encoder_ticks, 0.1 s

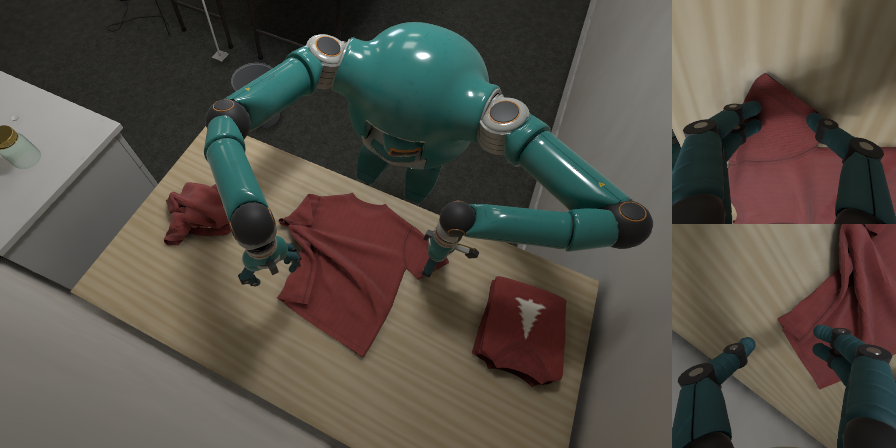R joints 125 46 -67 67 94 -102 -96, 620 -101 141, 1 1 -100, -83 56 0, 64, tips 0 -41 145, 12 40 146, -12 40 147. L joints 112 85 -79 136 -85 80 76, 382 213 18, 0 0 -100, 100 -2 0, 50, tips 0 34 145, 12 -33 147, -12 -33 147. Torso joints 327. Base. Camera 818 139 950, -41 -18 -90, -43 90 1
3465,2568,1281,2808,3121,882,959,64,0,-41,145,12,40,146,-12,40,147,3327,3020,1151,3601,1078,2962,2909,50,0,34,145,12,-33,147,-12,-33,147,327,0,0,2048

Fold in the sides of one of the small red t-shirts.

3462,2560,1283,2821,3112,897,1043,71,0,-45,145,12,44,146,-12,44,147,3326,3020,1151,3601,1077,2961,2909,50,0,34,145,12,-33,147,-12,-33,147,327,0,0,2048
